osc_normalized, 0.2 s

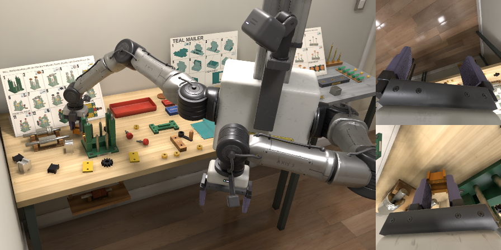R -207 -774 47, 0 -1 -100, -6 100 -1, 31. L 440 -87 359, 0 0 -100, 0 -100 0, 94. Base. Camera 1180 -94 1043, -83 -11 -54, -17 98 7

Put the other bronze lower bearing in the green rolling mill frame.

[0.043, -0.009, 0.216, -0.001, 0.003, 0.139, 0.58, 0.000, 0.000, 0.000, 0.000, 0.000, 0.000, -1.00, 0.000, 0.000, 0.000]
